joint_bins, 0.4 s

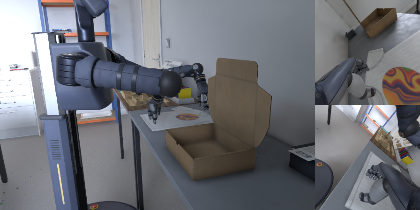R joints 81 5 -102 105 84 -44 -11, 301 162 43, 0 0 -100, -33 94 0, 54, tips 15 12 124, 21 82 125, 4 82 125, -12 82 122, -27 84 109. L joints 51 51 -43 81 93 -77 -51, 571 293 73, -1 0 -100, -37 93 0, 55, tips 15 -12 124, 21 -82 125, 4 -82 125, -12 -82 121, -28 -84 109. Torso joints 630. Base. Camera 419 -1044 433, -7 96 -25, 100 7 -4

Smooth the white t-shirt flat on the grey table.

125 127 125 125 126 129 125 144 128 128 128 128 128 128 128 128 128 128 128 128 128 128 128 138 96 120 81 117 131 102 145 128 128 128 128 128 128 128 128 128 128 128 128 128 128 128 128 128 128 128
